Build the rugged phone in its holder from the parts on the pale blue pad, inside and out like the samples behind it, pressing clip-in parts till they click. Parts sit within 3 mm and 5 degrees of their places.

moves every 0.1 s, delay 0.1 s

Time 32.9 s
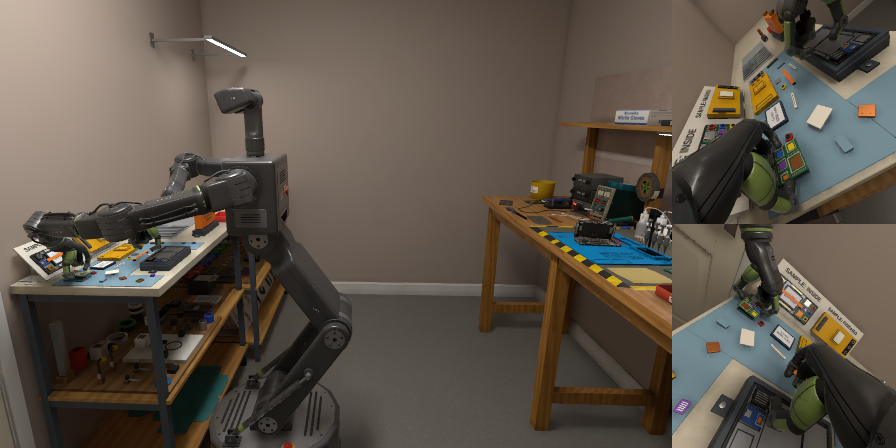C515 R331617604497600500400497506018t519522610i518567608m506543574r490540566l479539559e349553675 L288628572501600500494500400031t515485611i515422611m506456567r490459560l478459554e353573524

R513482551 L530483530t501495499i501505499l500500498e506492484
R514487553500500499500 L537486537m500499497r500499498l500499498e506492486
R514491554 L540489540t500495499r500499498e504494491
R514495554500500499500 L541492541m500499498r500499498l500499499
R514498554500500498500 L542494541
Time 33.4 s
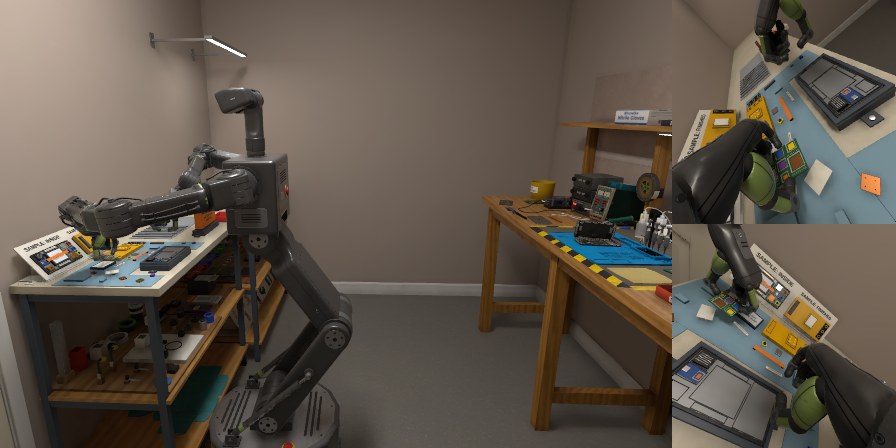C515 R337609631498600500400498507014t517526607i518567608m506543574r490540566l479539559e358546702 L306621590500600499494499400030t516484610i516422611m506455564r490457557l478458552e356569516

R514501553 L541495541501500500500i500505498m500500499l500500499
R514504551500500499500 L541497541
R511506540 L542500541e493498513
R508507527 L542501541e491496517
R504507514 L541504539e490498521
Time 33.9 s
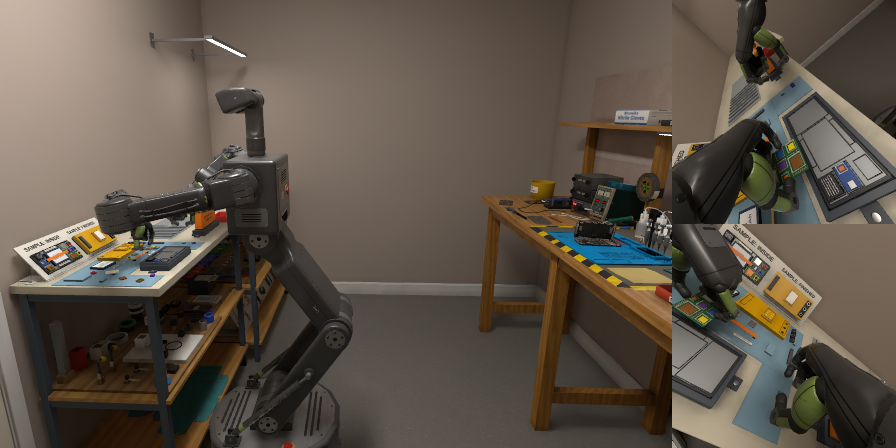C515 R344611657499600499400500507014t517526607i518567608m506543574r490540566l479539559e382549729 L328620613500600500494500400029t515483610i516423610m506455563r490457556l478458551e354567519

R501505505 L538506536e490500523
R500502500 L530507528
L521507519
L513507510
L506505504
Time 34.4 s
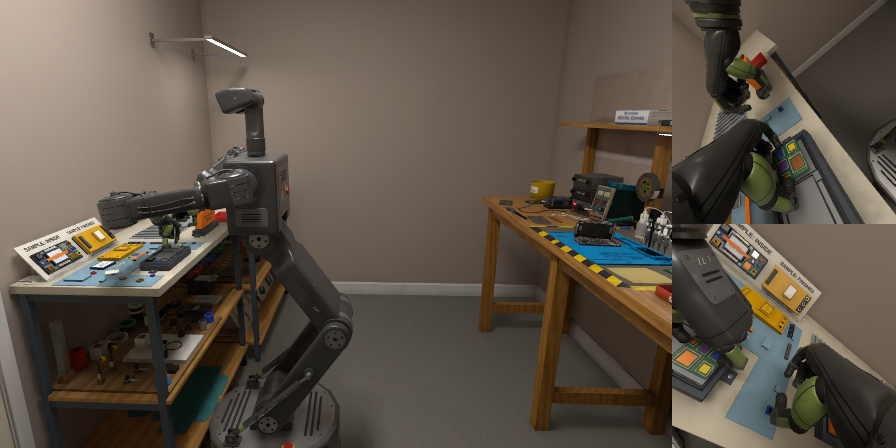C515 R344614660500600499400500507014t517526607i518567608m506543574r490540566l479539559e386551732 L343624628500600500495499400029t515483610i516423610m506455563r490457556l478458551e350567530

hold
hold
hold
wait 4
R501499497 L501499497
hold
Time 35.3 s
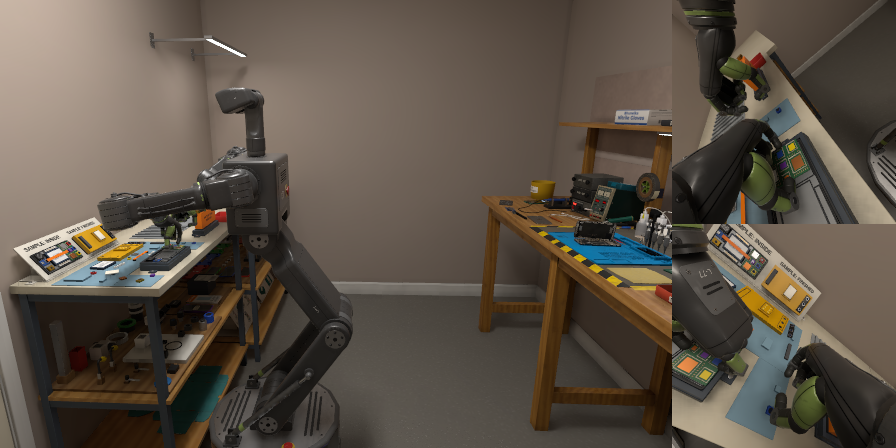C515 R344613660500600499400500507014t517526607i518567608m506543574r490540566l479539559e386551732 L344625630500600500495500400029t515483610i516423610m506455563r490457556l478458551e350568531

hold
hold
L500501498500501500500
L499502497500502500500
L500502497
L501502498
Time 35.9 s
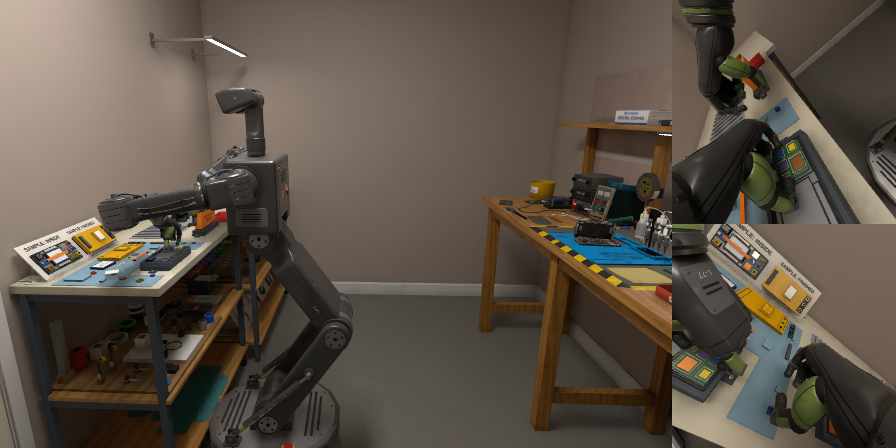C515 R344614659500600499400500507014t517526607i518567608m506543574r490540566l479539559e385551732 L344626629500600500493500400029t515483610i516423610m506455563r490457556l478458551e350569530

L501502498
L501502499t500497499i500503499
L501501499t500499500i500501500
Lt500501502i500499502
L501499499
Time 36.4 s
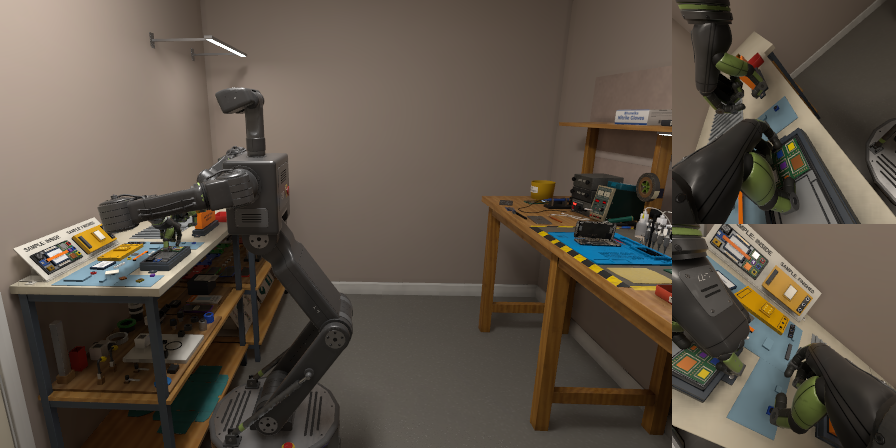C515 R344613659500600499400500507014t517526607i518567608m506543574r490540566l479539559e385551732 L344627628500600500493500400030t515484610i516423610m506455563r490457556l478458551e350570530

L501498499i500499502
L501496499
L501494499t499501501
L501494499t500501500i500499501m500501503r500501502l500501501
Lt500502500i500498501m500501507r500500504l500500503
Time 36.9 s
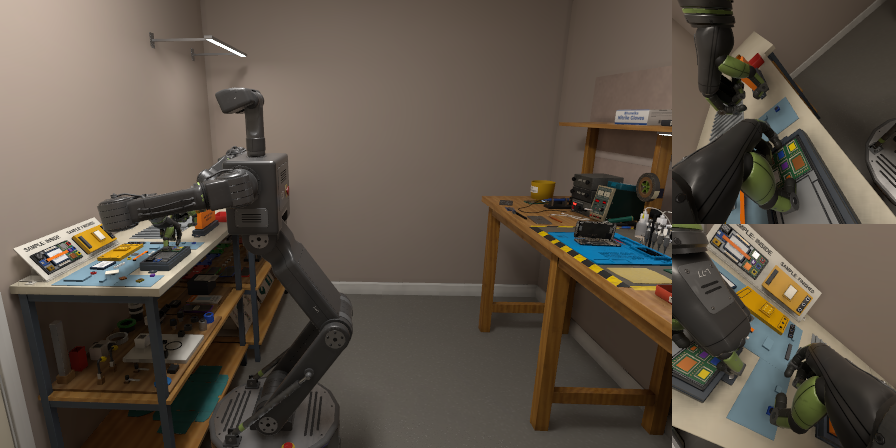C515 R344614659500600499400500507014t517526607i518567608m506543574r490540566l479539559e385551732 L344626628500600500493500400031t515484612i516422612m506455563r490457556l478458551e350569530

Lt500503499i499497500m500502507r500501505l501501503
Lt500503500m500501507r500501503l501502506
Lm500500505r500503504
Li500499500r500502504l500500503
R501498501 L501499500l500500502
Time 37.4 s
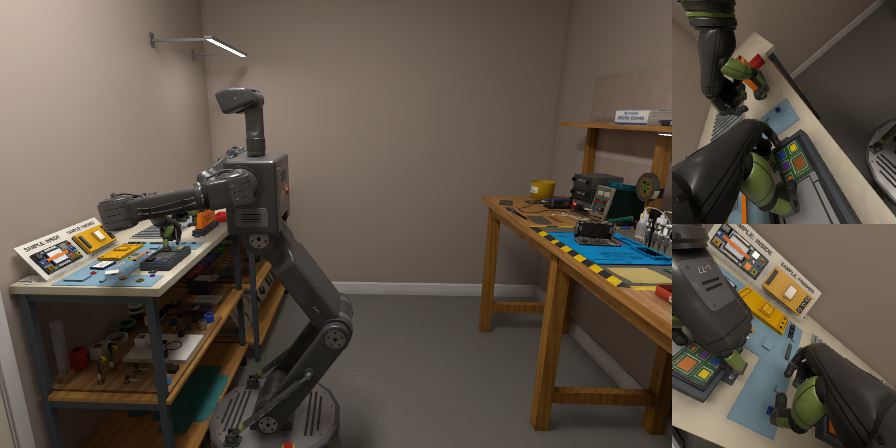C515 R344614659500600499400500507014t517526607i518567608m506543574r490540566l479539559e385551732 L344625628500600500493500400035t515488612i515419612m506457572r490459562l478461557e350569530

R499498510 L501499508501500500500m500500501r500500502
R496499519 L500498516502500500500r500500502
R496500523 L500498520502500500500l501500501
R496499521 L501498519502500500500
R498499511 L501499511
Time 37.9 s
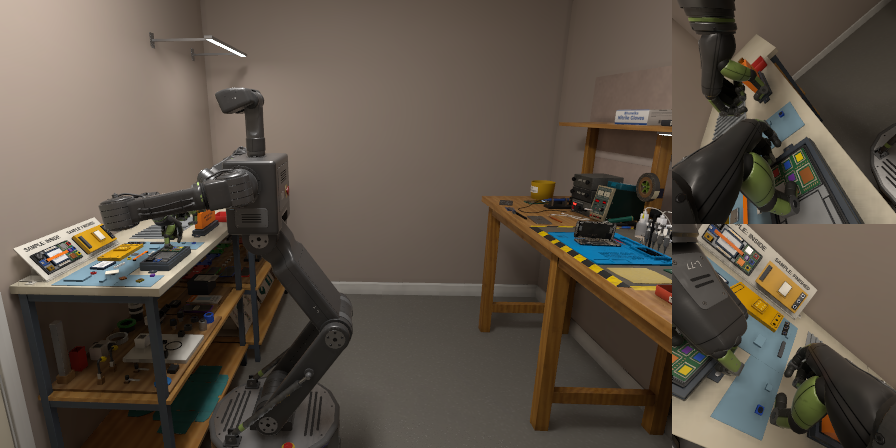C515 R342613666500600499400500507014t517526607i518567608m506543574r490540566l479539559e393552736 L344625634500600502493502400035t515488612i515418612m506457574r490460566l478461559e349570535

R500499502 L501501503501500500500
L500504498
L500506497
L500508497
L501510498
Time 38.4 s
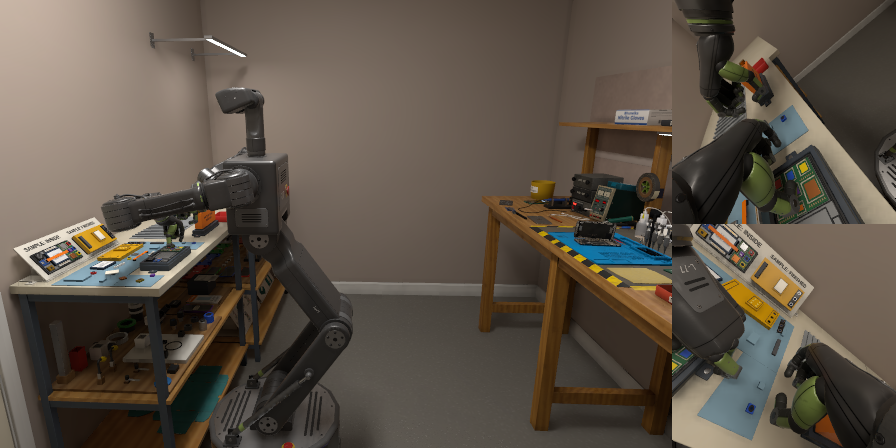C515 R342613669500600499400500507014t517526607i518567608m506543574r490540566l479539559e397553738 L344625638501600503493503400035t515487611i515418612m506457574r490460566l479461560e348571537

L501512498e501504499
R500499500500500499500 L501514497t500503502e501505499
L501516497t500503503
L501517497t500504504
L500517498t500505505
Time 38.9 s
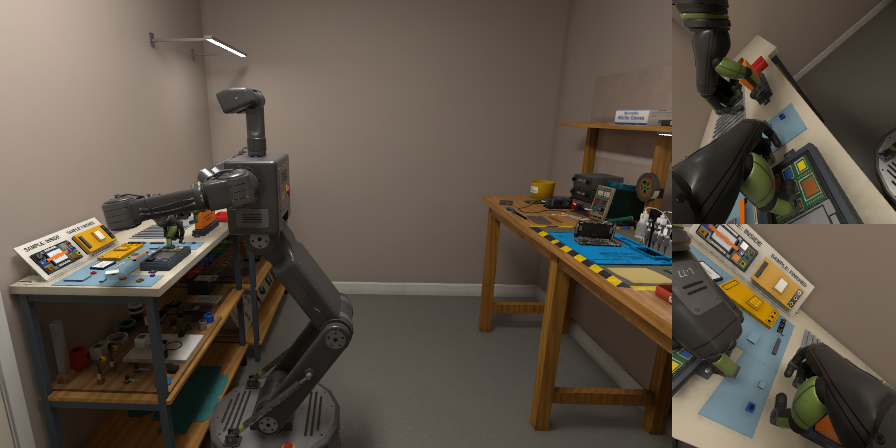C515 R342613669500600499400500507014t517526607i518567608m506543574r490540566l479539559e397553738 L344627637500600503493503400033t515486608i515418612m506457574r490460566l479461560e348571537

L500516498t500506506
Lt500506507
Lt500507507
Lt500506507
R499500499
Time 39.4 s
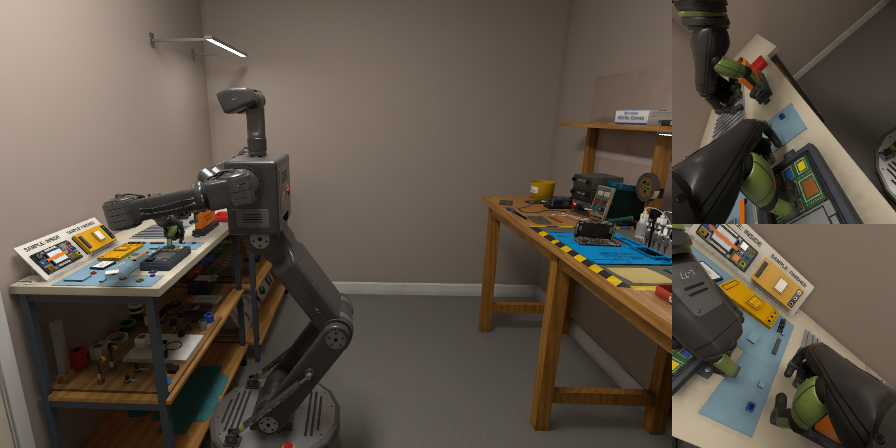C515 R342613669500600499400500507014t517526607i518567608m506543574r490540566l479539559e397553738 L344627637499600502493502400034t515487608i515418612m506457574r490460566l479461560e348570538

L500516497
L500511498
L500505499t500505505
L500500499
L501496498
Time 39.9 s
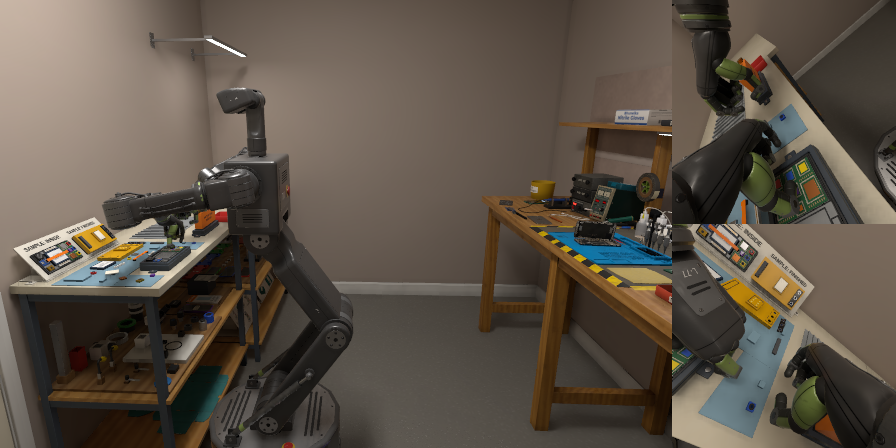C515 R342613669500600499400500507014t517526607i518567608m506543574r490540566l479539559e397553738 L344626638499600501493501400035t515488612i515418612m506457574r490460566l479461560e348570538

L501494497
L501493497t500502500
L502494499t500498498
hold
Lt500497498
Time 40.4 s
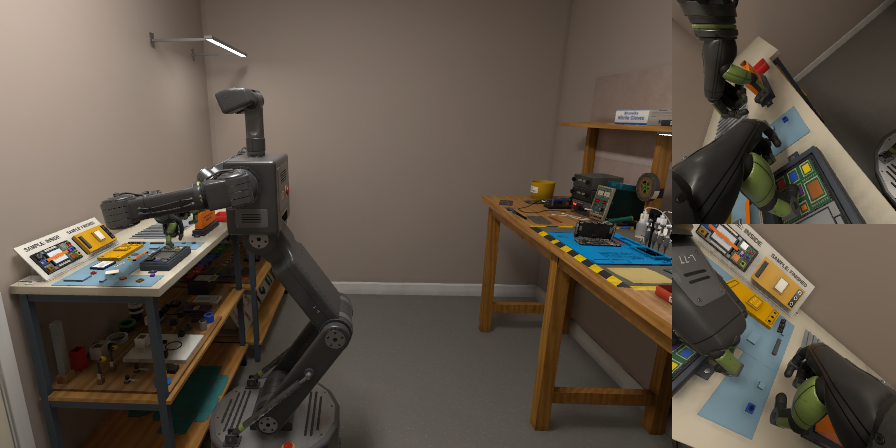C515 R342613669501600499400501507014t517526607i518567608m506543574r490540566l479539559e397553738 L344624638500600503493503400039t515491614i515418612m506457574r490460566l479461560e348569537

hold
R500499499500501500500t501503500i500497500 L500498498t501494494i501506495
R501497499500506500500 L496495497500498500500t502488494i502512495
R502494498500512501500 L490492494500496500500i502511496
R503494497500521501500t500500499i500498499e477492489 L480491489500492500500t501489499i501510499
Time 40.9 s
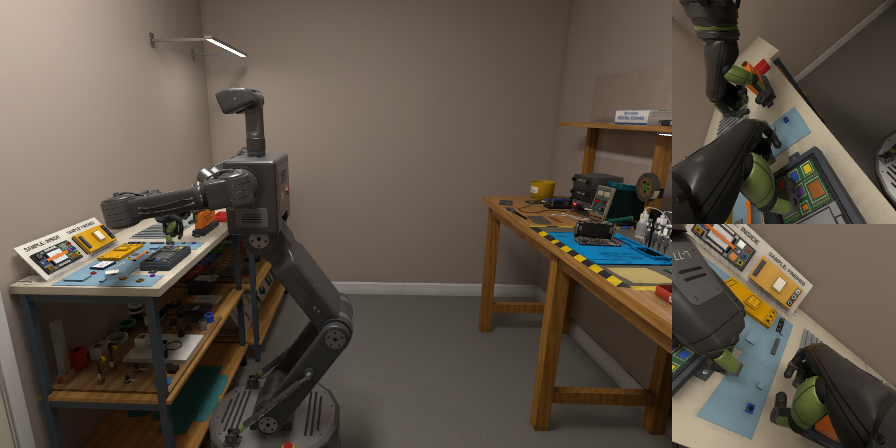C515 R342613669501600499400501508012t517528607i518565608m506543574r490540566l479539559e396553738 L343623638501600503493503400031t516485609i516422610m506457574r490460566l479461560e348569537

R503495497500530500500t500501500i500499500 L470493484499489500500t501492500i501505500
R503497497501535500500t499500499i500498499 L463496480499487500500i501505500e502493490
R503499498501538500500t500503499i501496499m500500497r500500498l500501498 L459500479499485500500t500502500i500501500e502495491
R504500498500539500500t500501500i500501500m499500500r500500501l501500500e464492470 L459504480499485500500t499504499i500505499m500500499r500499498l500500499e502499493
R505501497500539500500t500500501m500500501r500500501l500500501e468479467 L461508480499485500500t500499500i500502500m499500500r500499500l500501500e502502497
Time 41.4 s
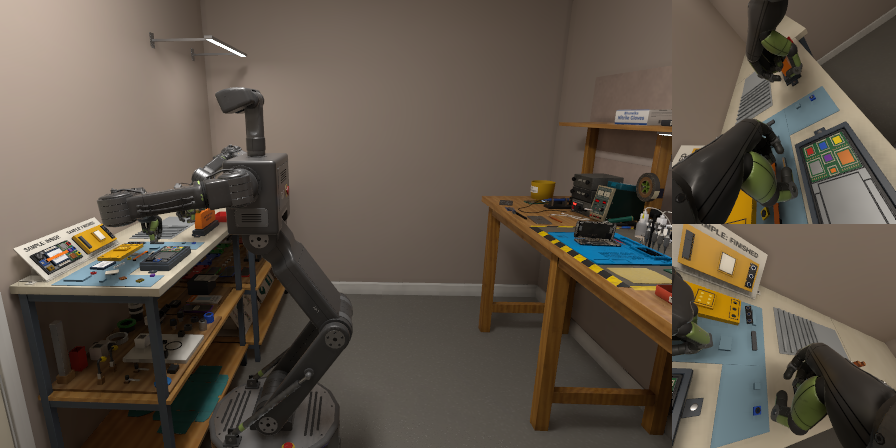C515 R343612669499600499421500561008t517530606i518562607m506543574r490540565l478539559e379550727 L326620629500600502515502401011t518472607i518434608m506457574r490460566l479461560e349566532

R505501498501539500500t500499501e472470465 L463513481499486500500e501504498
R504501498501539500500e478467466 L466518482499487501500m500500501r500500501l500500501
R503501498500539500500e484478472 L477519488499491501500t500500499i500502499
R504502498500539500500 L488517494499495501500t500498498i500504498m500500498r500500498l500499498
R505504499500539500500e490497484 L496512498t500499500i500499500m500499500r500501500l501500500
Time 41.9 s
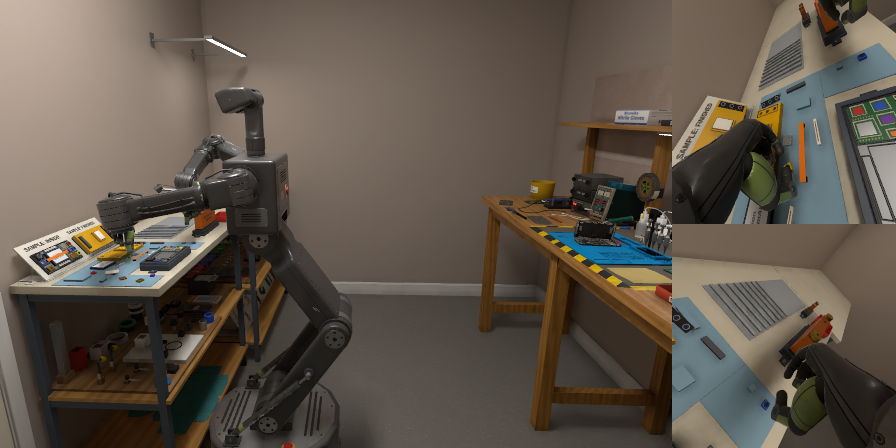C515 R345613668499600500483500599009t517530607i518564607m506543574r490540566l478539560e366536710 L307628620501600500538500408009t517471606i518437608m506457574r490459566l478461560e350568531

R505505499500539500500e493495487 L500506499500499500500
R504505498500539500500e495502493 Lr500500501l500500501
R504506498500539500500e497510501 Lm500500501
R504507498500539500500e499511505 L501498500
R504508499500538500500e501511507
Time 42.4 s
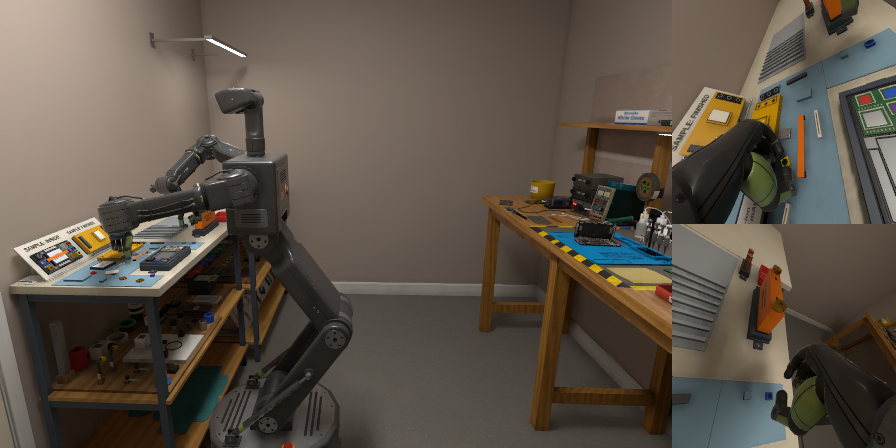C515 R346616667499600500548500588009t517530607i518564607m506543574r490540566l478539560e362537705 L306632619501600499540499408009t517470606i518436607m506456574r490460566l479461560e350570531

R505510499500538500500e503511509
R505512499500538500500e505516513
R504515499500538500500e507519516
R504517499500536501500e507517514
R504519499500529501500
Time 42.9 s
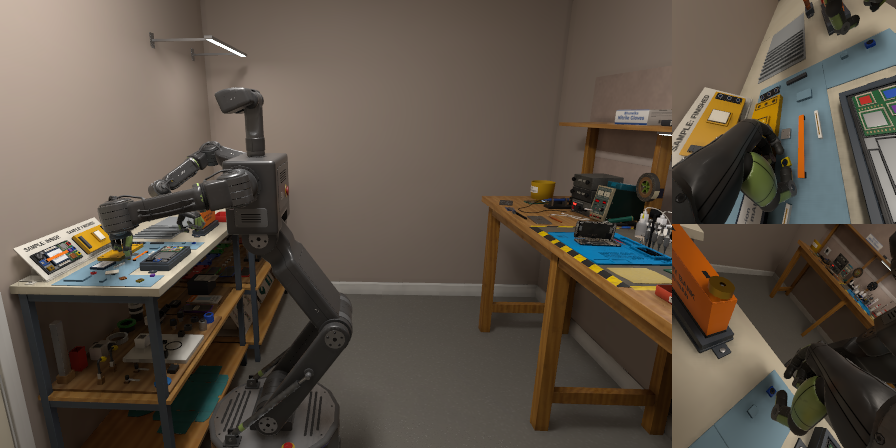C515 R348622666500600501597500526009t517530607i518564607m506543574r490540566l478539560e364545711 L306632619501600499540499408009t517470606i518436607m506456574r490460566l478461560e350570531

R503519499499520500500
R502513499499510500500
R501507499500503500500
R501503499
hold
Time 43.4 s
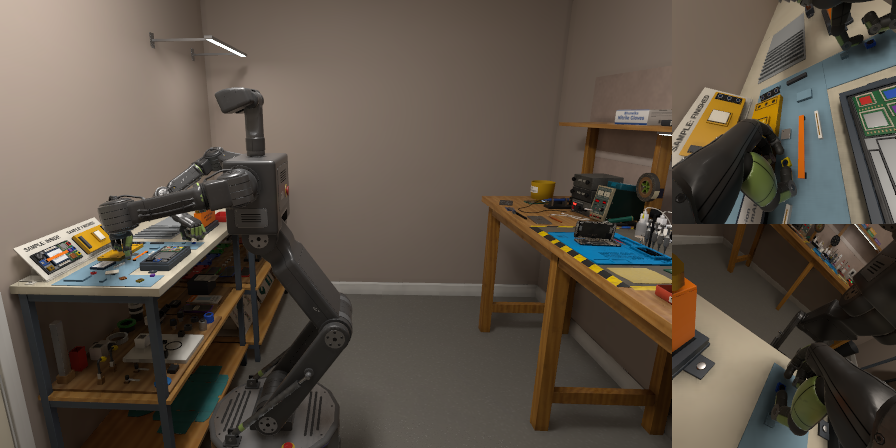C515 R349631666500600500600500494009t517530607i518564607m506543574r490540566l478539560e366551715 L306632619500600499540499408009t517470606i518436607m506456574r490460566l478461560e350570531

hold
hold
hold
L500501500500503500500
L500503501500504500500
L500503501500503500500
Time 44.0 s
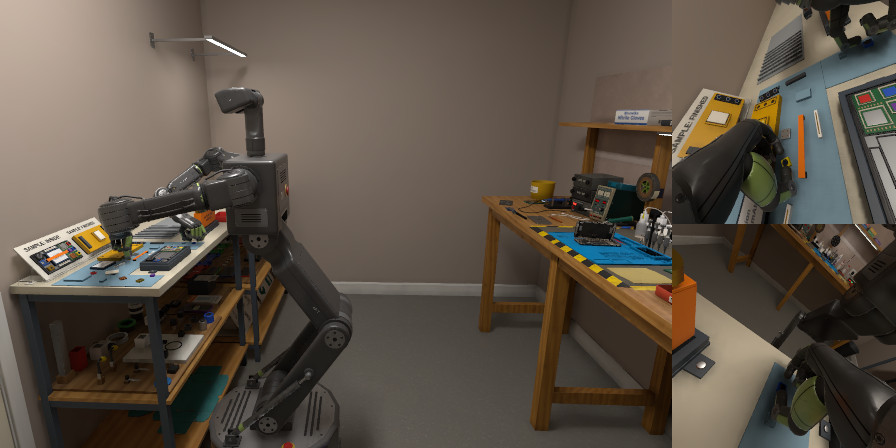C515 R349631666500600500600500494009t517530607i518564607m506543574r490540566l478539560e366551715 L305633620501600499538499407009t517470606i518436607m506456574r490460566l478461560e350571531

L501503499
hold
hold
hold
Lt500495500i500505500
hold
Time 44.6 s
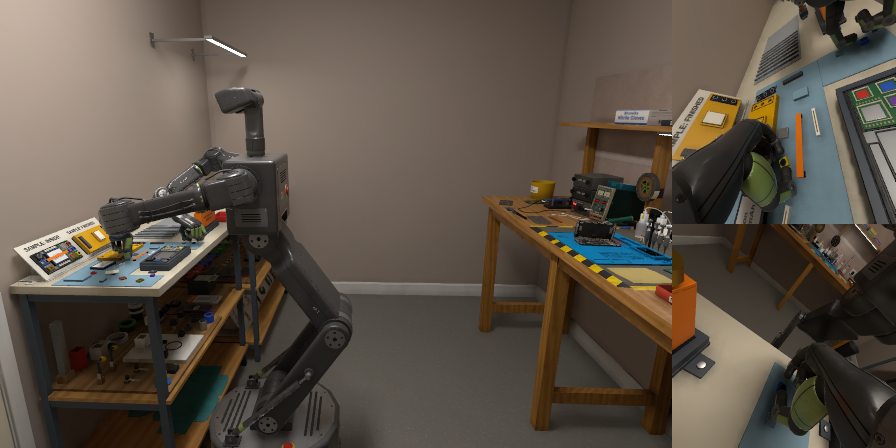C515 R349631666500600500600500494009t517530607i518564607m506543574r490540566l478539560e366551715 L305634620501600499536499407009t517470606i518436608m506456574r490460566l478461560e350572532

hold
Li500505500
Lt500503500i500502500
Lt500501499i500502499m500500499
Lt501499498i501502498m500500497r500500497l501500498
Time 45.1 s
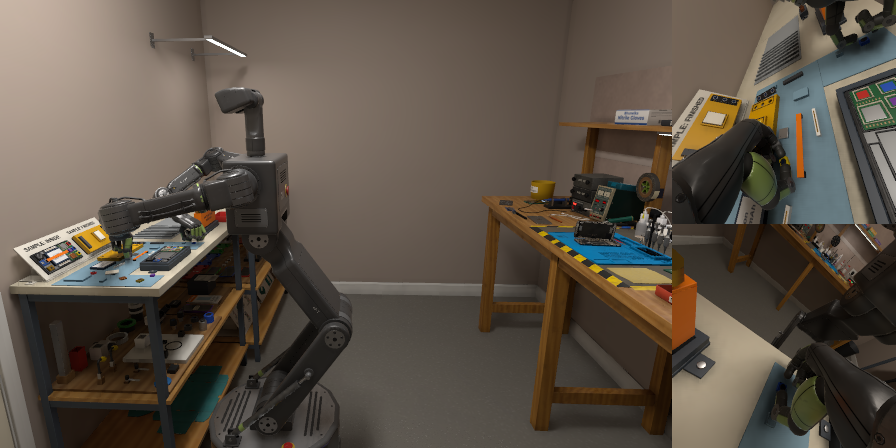C515 R349631666500600500600500494009t517530607i518564607m506543574r490540566l478539560e366551715 L305634620501600499536499407003t517467607i518441608m506456574r490460566l478461560e350572532

Lt501496498i501504498
Lt501495498i501505498m500500497r500500497l501500497
L501499500t500495498m500500497r500500497
Lt500494497i501506497m500500497r500500497l500500498
Lm500500497r500500497l500500498
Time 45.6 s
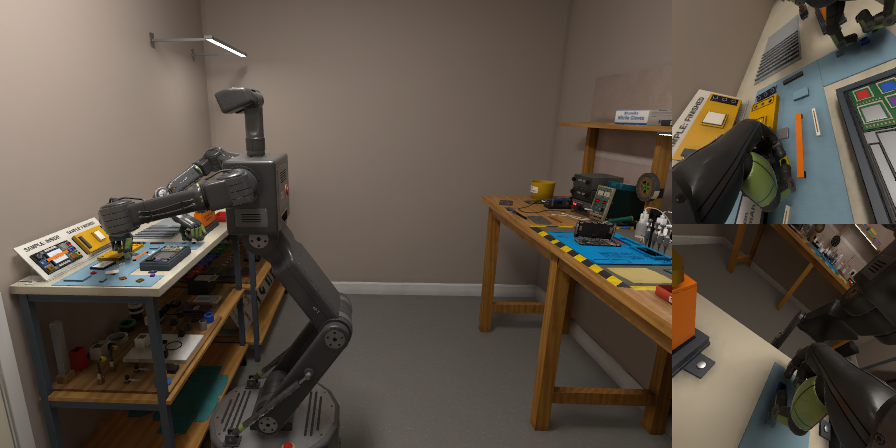C515 R349631666500600500600500494009t517530607i518564607m506543574r490540566l478539560e366551715 L305634620501600499536499407002t518467606i519442608m506456570r490460562l479461557e350572532

Lm500500497r500500497l500499498
L501498499m500500497l501499498
L501495499m500500497r500499497l500499498
L503490500501499500500
L506484501500496500500m500499497l500500498
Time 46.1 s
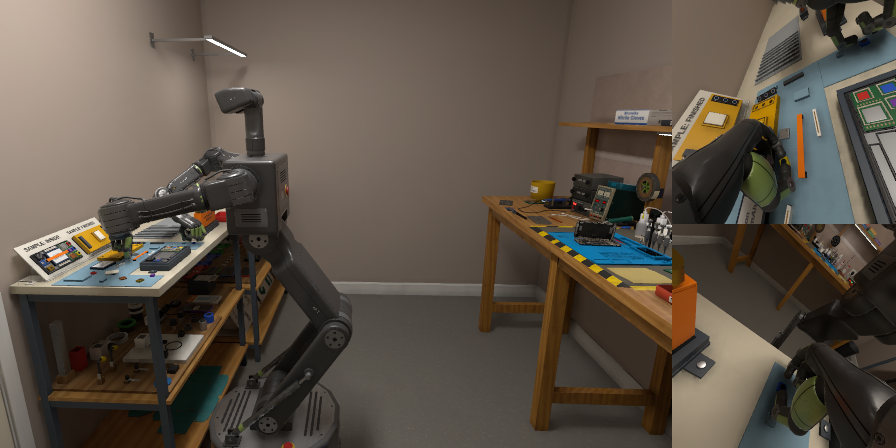C515 R349631666500600500600500494009t517530607i518564607m506543574r490540566l478539560e366551715 L305633620501600500536499407002t518466606i519442608m506456565r490459558l479459553e350572532

L514481502499490500500e500491495
L526480506499482500500r499499499l500499498e502500494
L535482509500475500500e502508498
L541486511500469500500e500511506
L544490512500466500500r500498499e496508518
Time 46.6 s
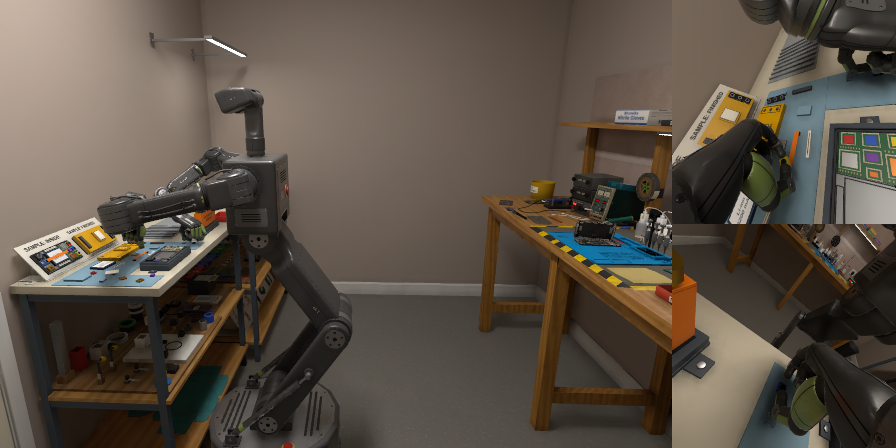C515 R349631666500600500600500494009t517530607i518564607m506543574r490540566l478539560e366551715 L315624622501600499558499419003t518466606i519442608m506455563r490458557l478459551e350570529

L544493514500465500500
L544497514500465500500
L545501513499466500500e493507549
L541504511499469500500e496507550
L532505508499476500500e500508542
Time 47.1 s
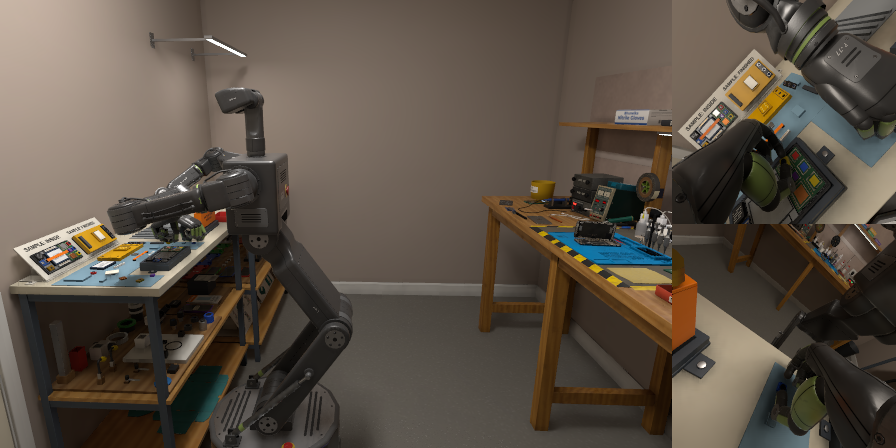C515 R349631666500600500600500494009t517530607i518564607m506543574r490540566l478539560e366551715 L341622630500600500597500476003t518466606i519442608m506455563r490457556l478458551e347575546

L522506505499484500500e501503530
L512506502499491499500e500496518
L505504500e499495507
L502502499e500498503
L501500499500500500500e500499501
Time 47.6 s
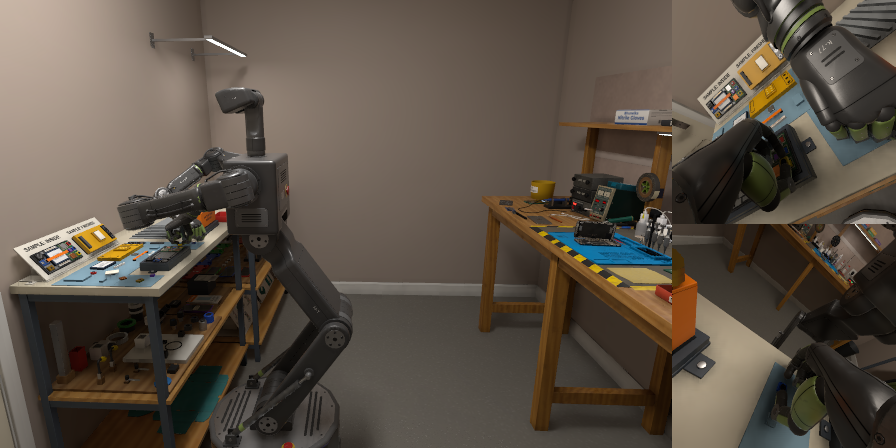C515 R349631666500600500600500494009t517530607i518564607m506543574r490540566l478539560e366551714 L349625632500600499600500497003t518466606i519442608m506455563r490457556l478458551e347576560

hold
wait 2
L501500499
L501501500
L501502500
L501502499
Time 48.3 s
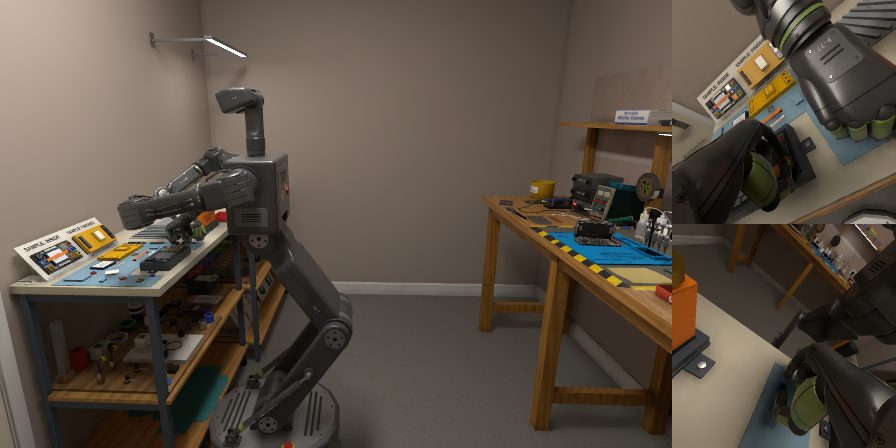C515 R349631666500600500600500494009t517530607i518564607m506543574r490540566l478539560e366551715 L349625633500600499600500497003t518466606i519442608m506455563r490457556l478458551e347576560

L501502499
L501502499t501495498i501505498
Lt500498499i500502499
L501499499t500501500i500499500
Lt500504501i499497500
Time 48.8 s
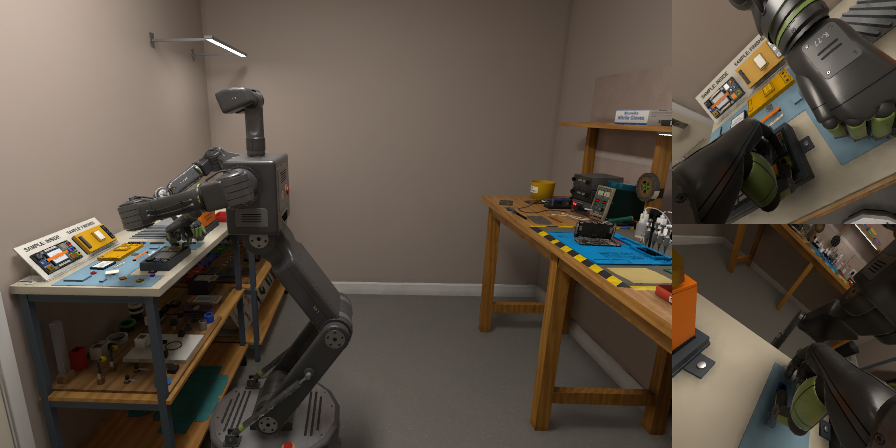C515 R349631666500600500600500494009t517530607i518564607m506543574r490540566l478539560e366551715 L349627633500600499600500497003t518466606i519442608m506455563r490457556l478458551e347577560

Li500497500
Lt500502500i499496500m500501504r500501502l500501501
Lm500502507r500502506l501502505
L501498499m500501509r500501504l500501504
L501497499t500499500r500502506l500500505
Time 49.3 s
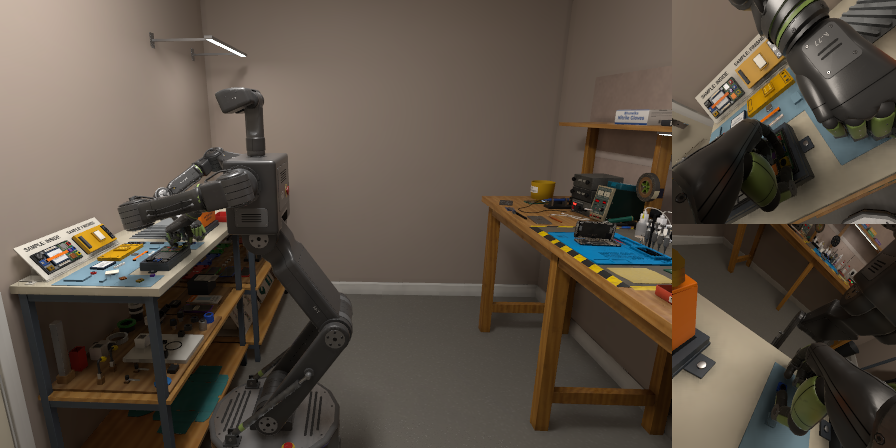C515 R349631666500600500600500494009t517530607i518564607m506543574r490540566l478539560e366551715 L349627633500600499600500497008t517470607i518438608m506456565r490457557l478459551e347577560

Lm500499504r500501505l500501504
Lm500500502l501501504
Lm500500502
Lr500500501
Ll500500501
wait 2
